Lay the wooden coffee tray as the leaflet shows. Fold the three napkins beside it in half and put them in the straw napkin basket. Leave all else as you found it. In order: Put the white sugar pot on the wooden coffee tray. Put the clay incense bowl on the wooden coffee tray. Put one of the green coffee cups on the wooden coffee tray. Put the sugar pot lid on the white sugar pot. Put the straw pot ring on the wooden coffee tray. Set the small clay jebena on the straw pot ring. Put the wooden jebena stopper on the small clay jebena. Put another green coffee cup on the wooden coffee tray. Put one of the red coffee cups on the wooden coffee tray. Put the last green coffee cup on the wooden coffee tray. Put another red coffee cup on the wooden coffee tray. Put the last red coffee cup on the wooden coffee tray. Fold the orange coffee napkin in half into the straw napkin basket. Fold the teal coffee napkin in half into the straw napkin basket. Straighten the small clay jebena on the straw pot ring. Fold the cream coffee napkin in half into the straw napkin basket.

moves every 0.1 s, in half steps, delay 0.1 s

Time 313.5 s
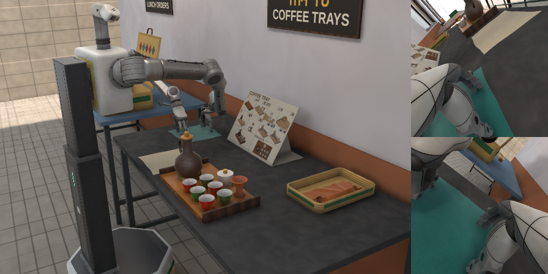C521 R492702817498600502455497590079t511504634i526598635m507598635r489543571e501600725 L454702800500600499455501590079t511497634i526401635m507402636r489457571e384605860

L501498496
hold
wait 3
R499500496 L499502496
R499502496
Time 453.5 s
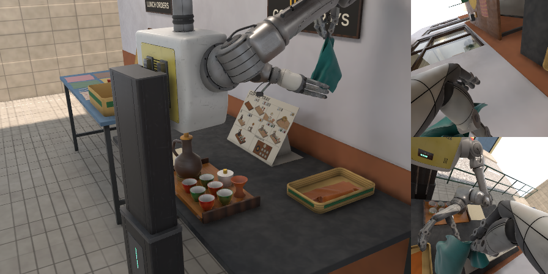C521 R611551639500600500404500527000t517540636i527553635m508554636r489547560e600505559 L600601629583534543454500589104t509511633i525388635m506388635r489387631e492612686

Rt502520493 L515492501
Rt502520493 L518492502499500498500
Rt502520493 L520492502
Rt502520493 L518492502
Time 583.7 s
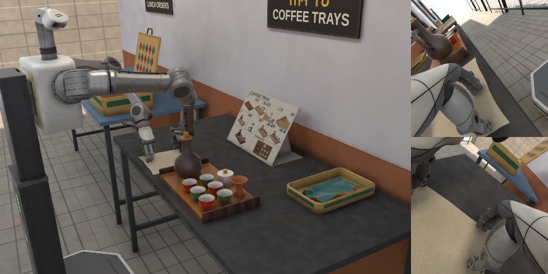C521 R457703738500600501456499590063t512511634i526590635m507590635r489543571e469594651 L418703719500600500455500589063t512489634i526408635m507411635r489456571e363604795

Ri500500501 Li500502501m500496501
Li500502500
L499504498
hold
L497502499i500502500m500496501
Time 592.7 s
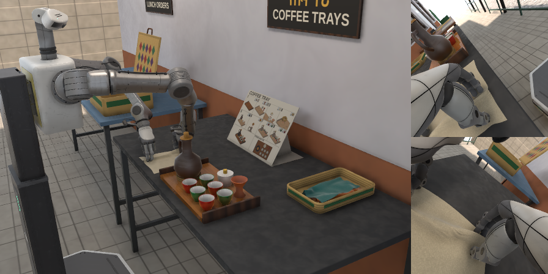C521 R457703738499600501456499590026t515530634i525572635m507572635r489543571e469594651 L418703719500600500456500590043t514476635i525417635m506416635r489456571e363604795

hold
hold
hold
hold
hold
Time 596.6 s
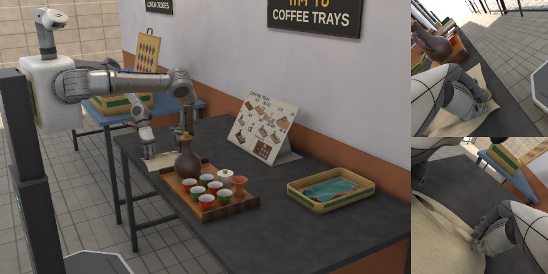C521 R457703738499600501456499590000t517541635i526557636m507556636r489544570e469594651 L418703718501600499456501590000t517458634i526442635m506443635r489456569e362606795

Rt503524491r500500497 Lt502480493m500508496r500500497
R501504496t503524491r500500497 Lt502480493r500500497
Rt503524491r500500497 Lt502480492r500499497
Rt503524491r500501497 Lt502480492r500499497
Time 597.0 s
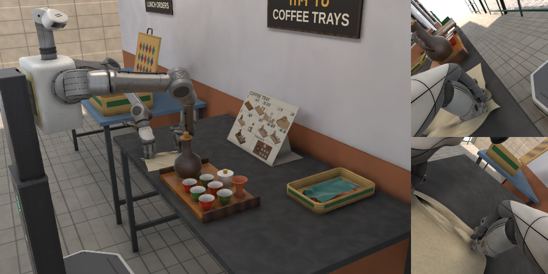C521 R457703738499600501456499590000t517541635i526555636m509555636r489544566e469594652 L418703718500600499456501590000t517458634i525442635m507444635r489456565e362606795

R499502498t503524491r500501497 L498502501t502480492r500499497
R499496498t503524491r500501497 L498496501t502480492r500499497
R499490498t503524491r500501497 L497490499t502480492
R499482498t503524491 L497482499t502481493i498511496r500499499
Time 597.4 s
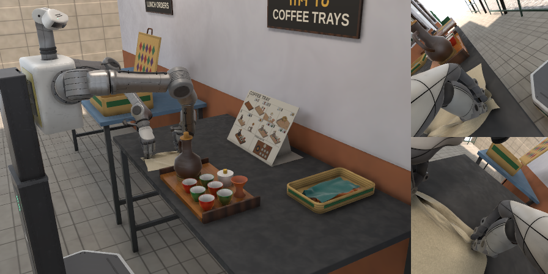C521 R457702738499600501456499590000t517541635i526555636m510555636r489545562e469594652 L418702718500600499456501590000t517457634i525442635m507444635r489455561e362605796

R499474498t503524491r500501499 L495476497t502482493m499508496r500499499
R499470498t503524491r500501499 L495472497t502482493
R497470499t503524491 L497472499t502482493
R497470499t503524491 L499470498t502482493
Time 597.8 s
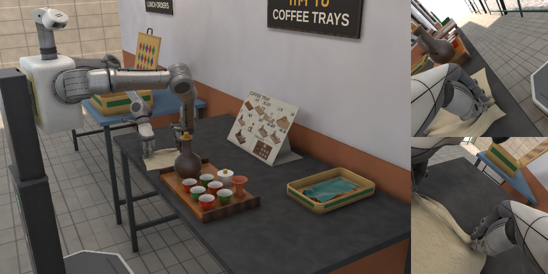C521 R457698738499600501456499590000t517541635i525555636m510555636r489546560e470590651 L418697718501600499456501590000t517456634i526443635m507444635r489454560e363601796

R499472498t503524491i497488495 L497474499t502482493
R499476498t503524491 L497476499t502482493
R500482500t503524491 L497482497t502482493
R499486498t503524491 L499486496t502482493
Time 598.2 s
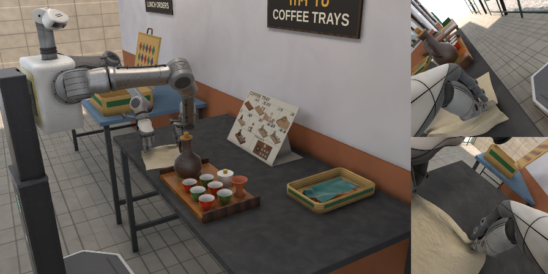C521 R457692738500600501456499590000t517541635i526555636m510555636r489546560e470584650 L418692719501600499456501590000t518456634i526443635m507444635r489454560e363597797

R499492498t503524491 L499492498t502482493
Rt503524491 Lt502482493m499508496
Rt503524491 L497498499t502482493
Rt503524491 Lt502482493
Rt503524491 Lt502482493
Rt503524491 Lt502482493
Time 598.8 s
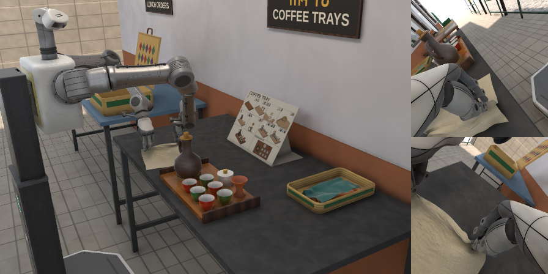C521 R457691738499600501456499590000t517541635i526555636m510555636r489546560e470583650 L418691718500600499456501590000t518456634i526443635m506445634r489454560e363595797

Rt503524491 Lt502482493
R499496498t503524491 Lt502482493
R499486498t503524491 L499488498t502482493
R501474497t503524491 L501474497t502482493
R503460497t503524491 L503458497t502482493
R505448496t503524491 L503448495t502482493
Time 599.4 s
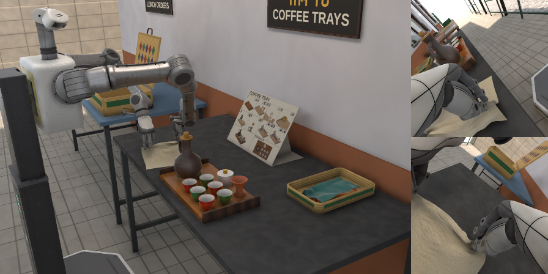C521 R457688738499600501456499590000t517541635i526555636m510555636r489546560e470581650 L419688719500600499456501590000t518456634i526443635m506445634r489454560e363593797

R508436497t503524491 L504438494t502482493
R508430497t503524491 L507432496t502482493
R510428499t503524491 L510428499500498500500t502482493
R511428503500498500500t503524491 L511428501t502482493
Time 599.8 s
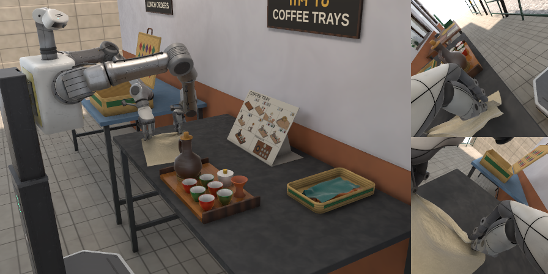C521 R459674737500600501456499590000t517541635i526555636m510555636r489546560e470570649 L420674718501600500456501590000t518456634i526443635m506445634r489454560e363584798

R515428506t503524491 L513428502t502482493i497510496
R517428507t503524491 L516430505t502482493
R520430510498498501500t503524491 L520432508500498500500t502482493
R522430514t503524491 L520432510t502483493
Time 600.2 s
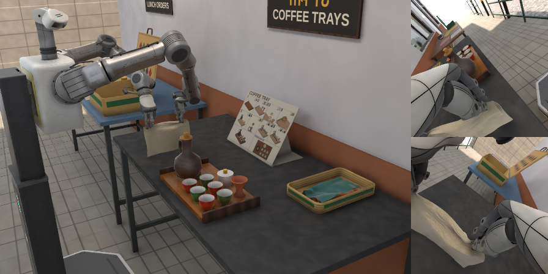C521 R462660739499600501455499589000t517541635i526555636m510555636r489546560e467558648 L424660719501600500456501590000t518455634i525443635m506445634r489454560e361575798

R523432518499498498500t503524491 L523434511500496500500t502483493i498511496
R525434517499498498500t503524491 L525434513t502483493
R525436517500496500500t503524491e492488507 L526434514501496502500t502482493
R525434519t503524491e499502504 L526436514t502482493m500508496
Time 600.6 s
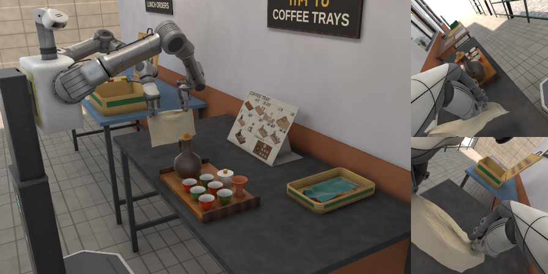C521 R468646742500600501453499588000t517541635i526555636m510556636r489546560e463548650 L429646722501600499453501589000t518455634i526443636m506445634r489454560e359568798

R524442515500498500500t503524491e501506504 L523444511502498499500t502482493
R519452513499498498500t503524491e500506506 L518452509502498499500t502482493
R514464510t503524491e501510508 L513464506t502482493
R509472508t503524491e503512508 L510474505500498500500t502482493
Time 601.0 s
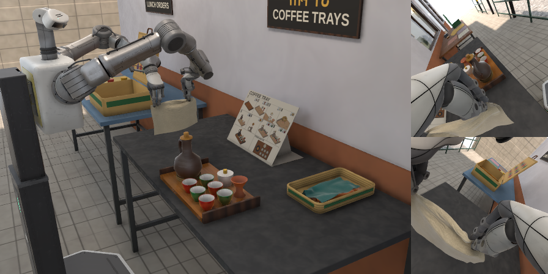C521 R472635746500600500452500588000t517541635i526555636m510556636r489546560e463547650 L434635725500600500452500588000t518455634i526443636m506445634r489454560e358562798

R505484503t503524491 L503486503t502482493
Rt503524491 L500494500t502482493
Rt503524491 Lt502482493
Rt503524491 Lt502482493
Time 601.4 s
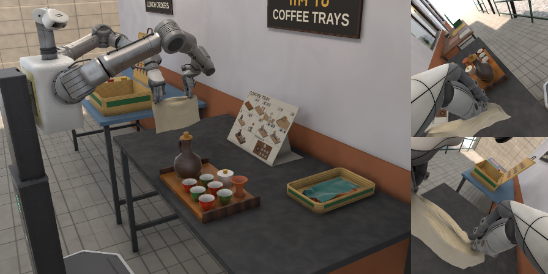C521 R473632747500600500452500588000t517541635i526555636m510556636r489546560e463547650 L435632726500600500451500587000t518455634i526443636m506445634r489454560e358561797

Rt503524491 Lt502482493
Rt503524491 Lt502482493
Rt503524491 Lt502482493
Rt503524491 Lt502482493
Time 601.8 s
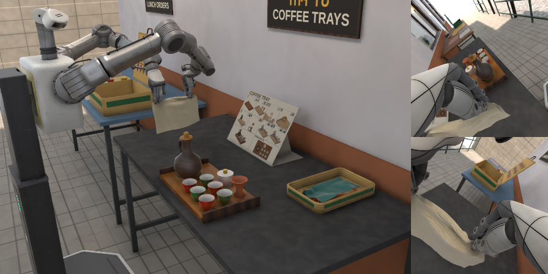C521 R473632747500600500452500588000t517541635i526555636m510556636r489546560e463547650 L435632726500600500451500587000t518455634i526443636m506445634r489454560e358561797

Rt503524491 Lt502482493
Rt503524491 Lt502482493
Rt503524491 Lt502482493
Rt503524491 Lt502482493
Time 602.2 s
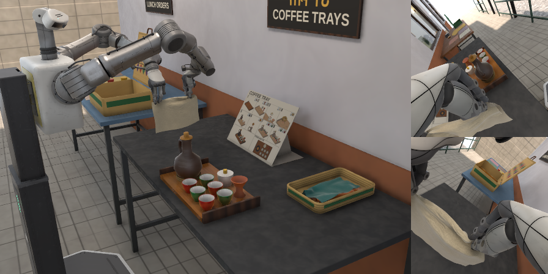C521 R473632747500600500452500588000t517541635i526555636m510556636r489546560e463548650 L435632726500600500451500587000t518455634i526443636m506445634r489454560e358561797

Rt503524491 Lt502482493
Rt503524491 Lt502482493
Rt503524491 Lt502482493
Rt503524491 Lt502482493
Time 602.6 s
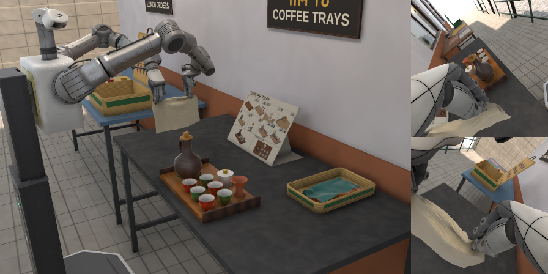C521 R473632747500600500452500588000t517541635i526555636m510556636r489546560e463548650 L435632726500600500451500587000t518455634i526443636m506445634r489454560e358561797

Rt503524491 Lt502482493
Rt503524491 Lt502482493
Rt503524491 Lt502482493
Rt503524491 Lt502482493
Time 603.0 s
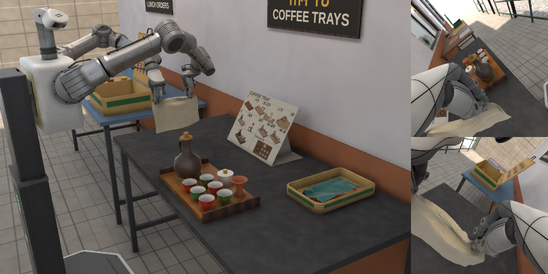C521 R473632747500600500452500588000t517541635i526555636m510556636r489546560e463548650 L435632726500600500451500587000t518455634i526443636m506445634r489454560e358561797

Rt503524491 Lt502482493
Rt503524491 Lt502482493
Rt503524491 Lt502482493
Rt503524491 Lt502482493
Rt503524491 Lt502482493 B501499500
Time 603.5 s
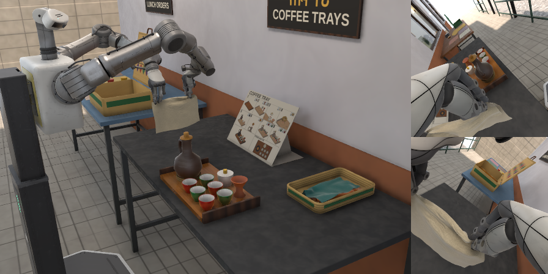C521 R473632747500600500452500588000t517541635i526555636m510556636r489546560e463548650 L435632726500600500451500587000t518455634i526443636m506445634r489454560e358561797

Rt503524491 Lt502482493 B502495500
Rt503524491 Lt502482493 B504489500
Rt503524491 Lt502482493 B507482500
Rt503524491 Lt502482493 B510476500
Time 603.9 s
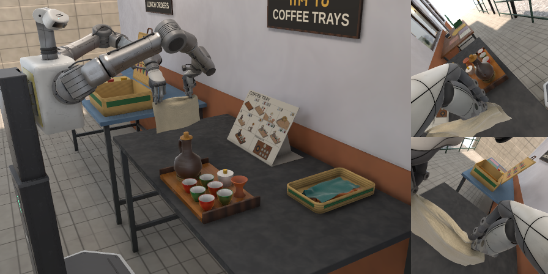C521 R475632746500600500452500588000t517541635i526555636m510556636r489546560e465548649 L436632725500600500451500587000t518455634i526443636m506445634r489454560e360561796

Rt503524491 Lt502482493 B512470500
Rt503524491 Lt502482493 B514465500
Rt503524491 Lt502482493 B516459500
Rt503524491 Lt502482493 B518454501
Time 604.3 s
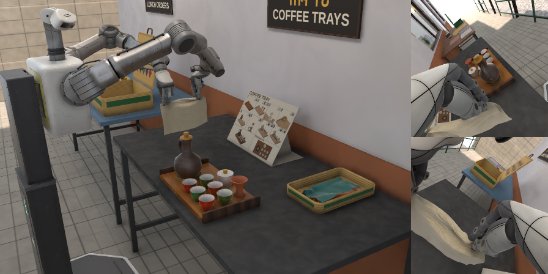C521 R486632738500600500452500588000t517541635i526555636m510556636r489546560e476548641 L448632717500600500451500587000t518455634i526443636m506445634r489454560e371561789

Rt503524491 Lt502482493 B520450501
Rt503524491 Lt502482493 B522446500
Rt503524491 Lt502482493 B523442500
Rt503524491 Lt502482493 B524439500
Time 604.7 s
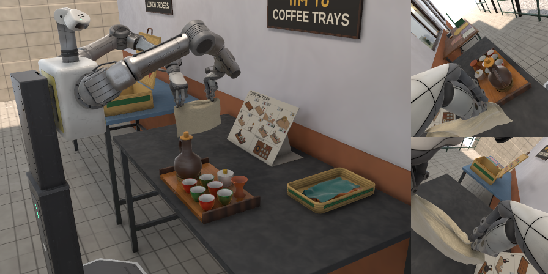C521 R504632726500600500452500587000t517541635i526555636m510556636r489546560e494548629 L466632705500600500451500587000t518455634i526443636m506445634r489454560e389561776

Rt503524491 Lt502482493 B526436500
Rt503524491 Lt502482493 B527433500
Rt503524491 Lt502482493 B527432500
Rt503524491 Lt502482493 B527431500
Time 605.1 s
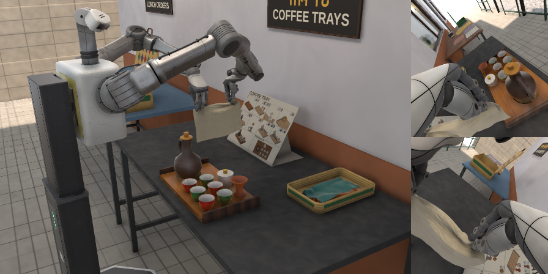C521 R528632710500600500451500587000t517541635i526555636m510556636r489546560e518548613 L490632689500600500451500587000t518455634i526443636m506445634r489454560e413561760

Rt503524491 Lt502482493 B528430500
Rt503524491 Lt502482493 B528430500
Rt503524491 Lt502482493 B528430500
Rt503524491 Lt502482493 B528431500
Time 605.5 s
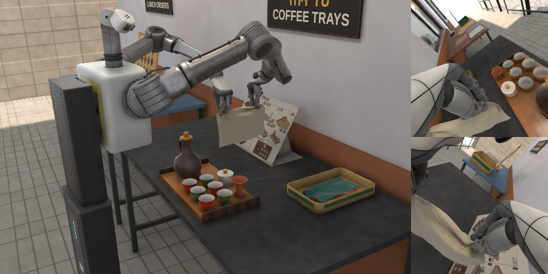C521 R554632692500600500451500587000t517541635i526555636m510556636r489546560e544548595 L516632671500600500451500587000t518455634i526443636m506445634r489454560e439561742

R497498499t503524491 Lt502482493 B527433500
Rt503524491 Lt502482493 B526436500
Rt503524491 Lt502482493 B525437501
Rt503524491 Lt502482493 B524440501
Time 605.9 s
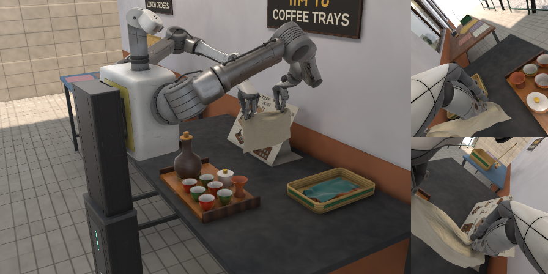C521 R580632674500600500452500587000t517541635i526555636m510556636r489546560e569548578 L542632653500600500451500587000t518455634i526443636m506445634r489454560e464561725

Rt503524491 Lt502482493 B522445500
Rt503524491 Lt502482493 B521448500
Rt503524491 Lt502482493 B519453500
Rt503524491 Lt502482493 B517457500
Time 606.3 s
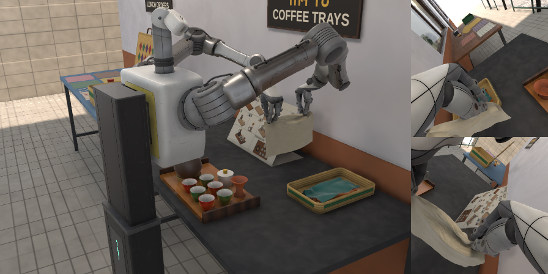C521 R601632660500600501451500587000t517541635i526555636m510556636r489546560e591547563 L563632639500600500451500587000t518455634i526443636m506445634r489454560e485561710

Rt503524491 Lt502482493 B515463500
Rt503524491 Lt502482493 B513468500
Rt503524491 Lt502482493 B510474500
Rt503524491 Lt502482493 B507480500
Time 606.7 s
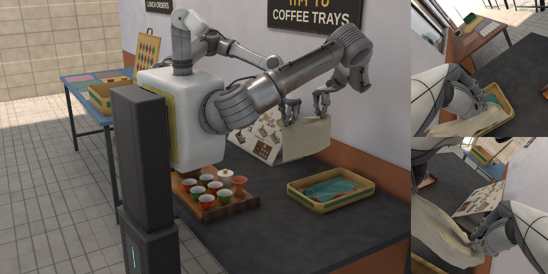C521 R615632650500600501451499587000t517541635i526555636m510556636r489546560e605547554 L577632629500600500451500587000t518455634i526443636m506445634r489454560e500561701

Rt503524491 Lt502482493 B505486500
Rt503524491 Lt502482493 B503492500
Rt503524491 Lt502482493
Rt503524491 Lt502482493
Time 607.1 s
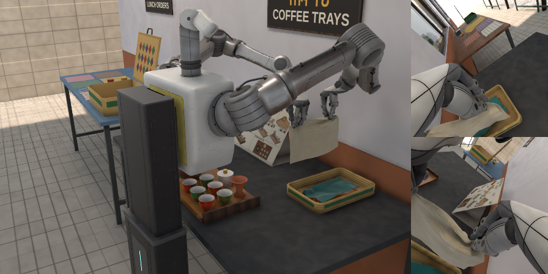C521 R621632646500600501451499587000t517541635i526555636m510556636r489546560e611547550 L583632625500600500451500587000t518455634i526443636m506445634r489454560e505561697

Rt503524491 Lt502482493
Rt503524491 Lt502482493
Rt503524491 Lt502482493
Rt503524491 Lt502482493
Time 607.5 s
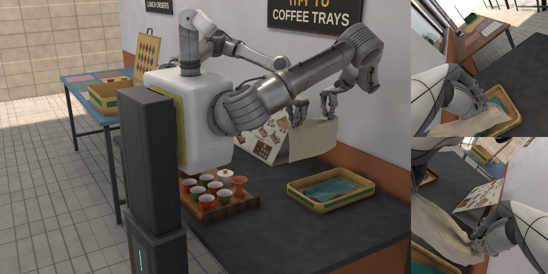C521 R620632647500600500451500587000t517541635i526555636m510556636r489546560e611547550 L582632626500600500451500587000t518455634i526443636m506445634r489454560e505561697

Rt503524491 Lt502482493
Rt503524491 Lt502482493
Rt503524491 Lt502482493
Rt503524491 Lt502482493
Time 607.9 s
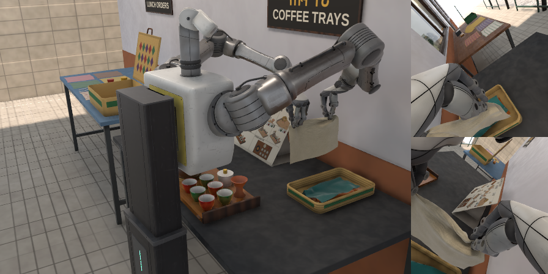C521 R621632647500600500451500587000t517541635i526555636m510556636r489546560e611548550 L583632625500600500451500587000t518455634i526443636m506445634r489454560e505561697

Rt503524491 Lt502482493
Rt503524491 Lt502482493
Rt503524491 Lt502482493
Rt503524491 Lt502482493
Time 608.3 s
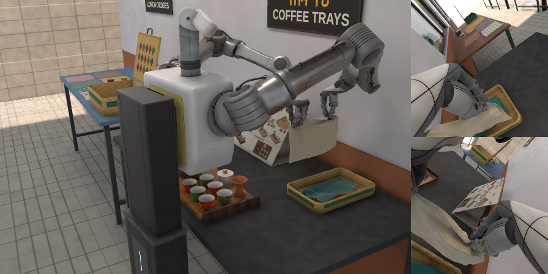C521 R621632647500600500451500587000t517541635i526555636m510556636r489546560e611548550 L583632625500600500451500587000t518455634i526443636m506445634r489454560e505561697

Rt503524491 Lt502482493
Rt503524491 Lt502482493
Rt503524491 Lt502482493
Rt503524491 Lt502482493
